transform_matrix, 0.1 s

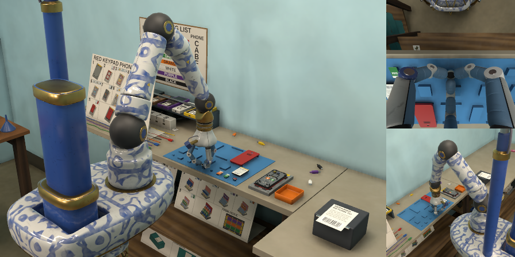R 423 -1 14, 0 0 -100, 50 87 0, 14, tips 0 -15 133, 13 8 133, -12 7 133. Base. Camera -786 -1014 838, 69 61 -39, 66 -75 0
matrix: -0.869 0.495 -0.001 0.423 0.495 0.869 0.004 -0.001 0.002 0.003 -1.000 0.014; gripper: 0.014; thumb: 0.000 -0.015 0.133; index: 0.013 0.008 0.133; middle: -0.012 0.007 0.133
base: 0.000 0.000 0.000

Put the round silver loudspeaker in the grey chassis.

matrix: -0.869 0.495 0.000 0.428 0.495 0.869 0.004 -0.013 0.002 0.004 -1.000 0.030; gripper: 0.000; thumb: 0.000 -0.013 0.132; index: 0.010 0.006 0.131; middle: -0.009 0.005 0.130
